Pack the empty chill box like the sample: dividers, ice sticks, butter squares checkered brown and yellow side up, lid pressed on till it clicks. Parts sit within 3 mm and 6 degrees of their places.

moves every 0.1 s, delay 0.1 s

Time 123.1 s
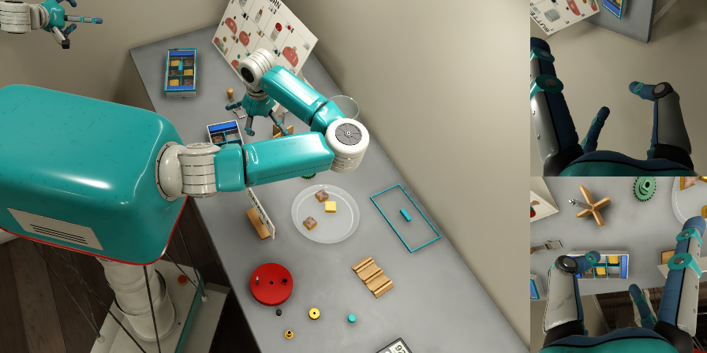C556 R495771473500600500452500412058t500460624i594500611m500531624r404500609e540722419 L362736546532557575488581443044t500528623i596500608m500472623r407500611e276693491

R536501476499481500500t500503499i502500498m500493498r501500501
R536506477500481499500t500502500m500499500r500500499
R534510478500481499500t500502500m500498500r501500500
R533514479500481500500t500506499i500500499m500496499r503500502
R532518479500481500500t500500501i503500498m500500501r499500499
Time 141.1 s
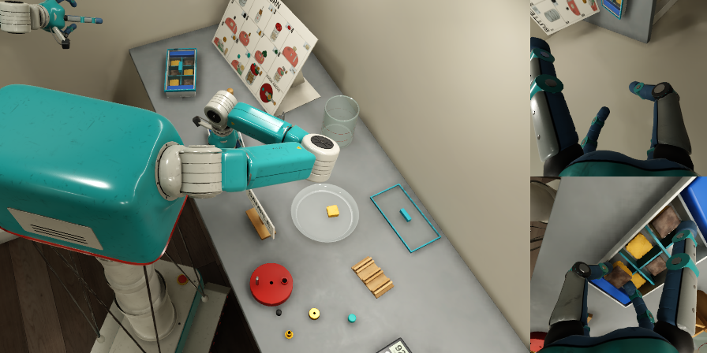C556 R468807473498600499597502526025t500480623i589500614m500519622r416500618e529751432 L362736546532557575488581443044t500528623i596500608m500472623r407500611e276693491

hold
R499498500
hold
Rm500494498r499500499
R499499499
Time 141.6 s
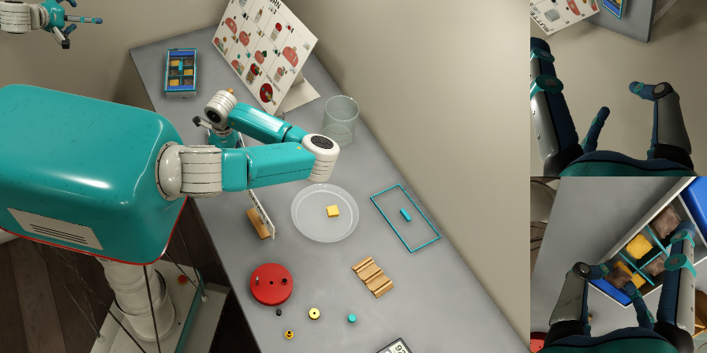C556 R468807473498600499597502526025t500481622i588500615m500520623r417500618e529751432 L362736546532557575488581443044t500528623i596500608m500472623r407500611e276693491

hold
Rr501500500
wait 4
R499498499
hold
hold
hold
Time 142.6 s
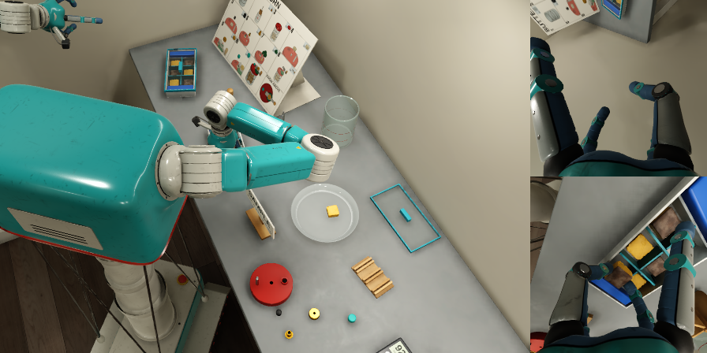C556 R468806473498600499597502526025t500481622i588500615m500520623r418500618e528751432 L362736546532557575488581443044t500528623i596500608m500472623r407500611e276693491

R500499499t500501500i501500499m500497499r499500500
Rt500489504i503500498m500510504r495500498
Rt500470506i506500495m500531505r492500495
Rt500457503i507500494m500541503r490500492
Rt500462498i505500496m500540498r494500495
Rt500475495m500529494
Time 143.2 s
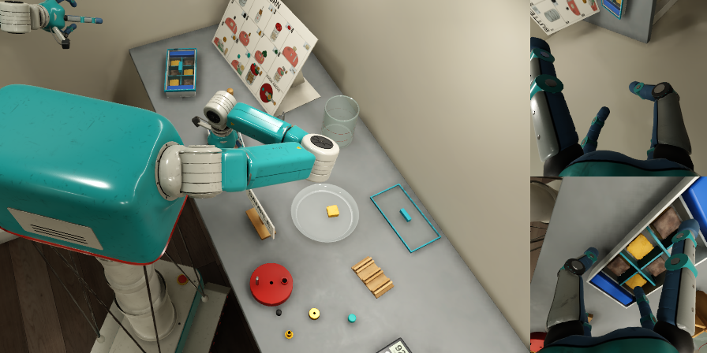C556 R468806473498600499597502526102t500441628i592500613m500556628r410500614e528751432 L362736546532557575488581443044t500528623i596500608m500472623r407500611e276693491

Rt500486495i503500497m500517495
Ri503500497
Rt500495499i503500497
hold
Rt500499500i503500497
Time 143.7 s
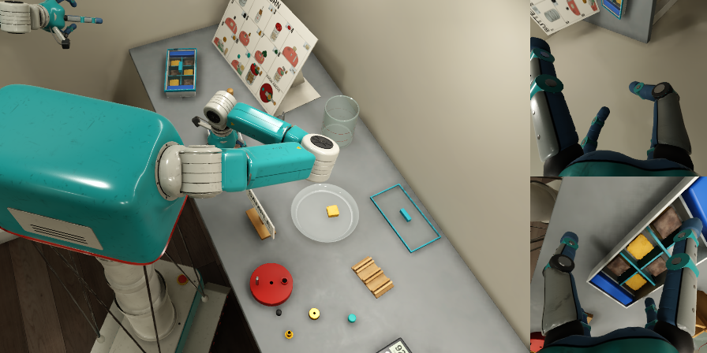C556 R468806473498600499597502526126t500426623i593500612m500572623r409500613e529751432 L362736546532557575488581443044t500528623i596500608m500472623r407500611e276693491

Rt500501500i503500497
hold
Rt500501500
Ri506500495
hold
Ri503500497
Ri502500498r497500497
hold
R500494499t500509500i502500498m500492500r495500496
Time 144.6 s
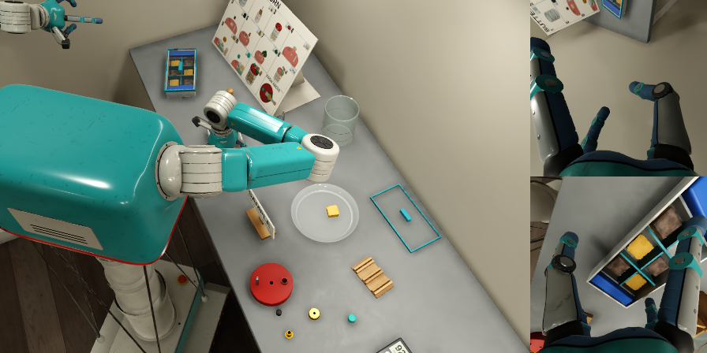C556 R468806473498600499597502526126t500427623i594500610m500573623r409500613e529751432 L362736546532557575488581443044t500528623i596500608m500472623r407500611e276693491

R500486499t500512500m500488500
R506475502t500511500m500489500
R518464506500502500500t500509499m500489499
R528459508500503500500t500507500m500489500
R533459506500503500500t500506500m500489500
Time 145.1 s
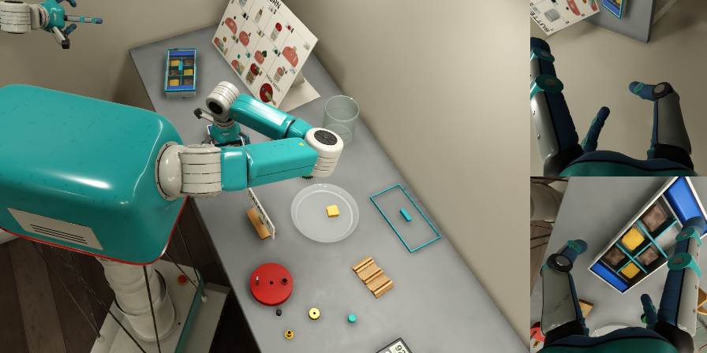C556 R471797474498600499597502525106t500440623i594500611m500559623r405500609e531745432 L362736546532557575488581443044t500528623i596500608m500472623r407500611e276693491

R536462503500503499500t500505500m500488500
R538465499500503499500t500506500m500488500
R541469496500503500500t500507500m500488500
R544473492500503500500t500508500m500488500
R545479488500503500500t500508500m500488500
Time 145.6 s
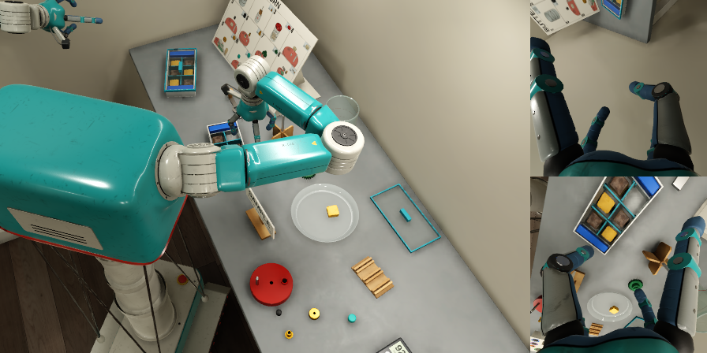C556 R492777476499600499598501519079t500450623i594500611m500542623r404500609e540727421 L362736546532557575488581443044t500528623i596500608m500472623r407500611e276693491

R547485484500503499500t500508500m500490500
R546492481500503499500t500511500m500495500
R546499477500503499500t500512500m500496500
R543506474500503500500t500506500
R540513472500503500500t500503499i501500499m500492498r501500500
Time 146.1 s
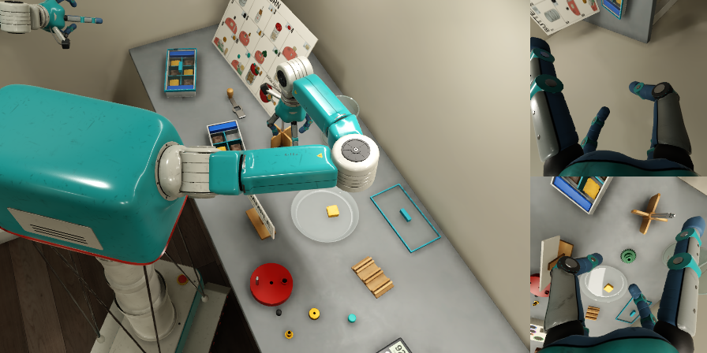C556 R517771467499600500599501513052t500464623i594500611m500530623r404500609e542712399 L362736546532557575488581443044t500528623i596500608m500472623r407500611e276693491

R536519470500503499500t500504500i502500498m500499500r499500499
R532525469500503499500t500504499m500496499r499500499
R528529469500503500500t500506499i500500499m500495499r501500500
R523533470500503500500t500501500i503500497m500502500r497500497
R519536470500503499500t500500501i502500498m500504501
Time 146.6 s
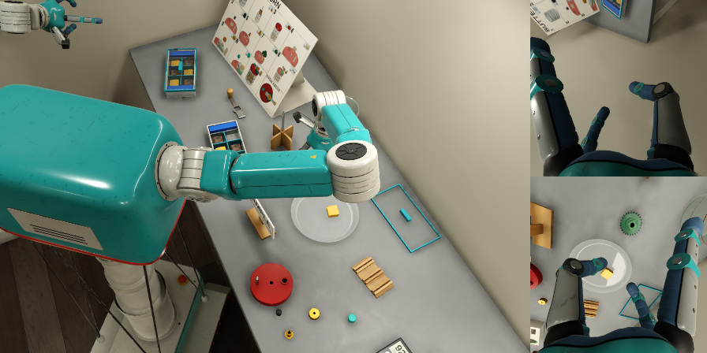C556 R536783451499600500600501507040t500471622i593500612m500525622r406500611e538697385 L362736546532557575488581443044t500528623i596500608m500472623r407500611e276693491

R515539470500503499500t500499501i502500498r498500498
R511535474500503500500r498500498
R506527481500503500500i502500498r498500498
R503517489500503500500r498500498
R500507495i504500497
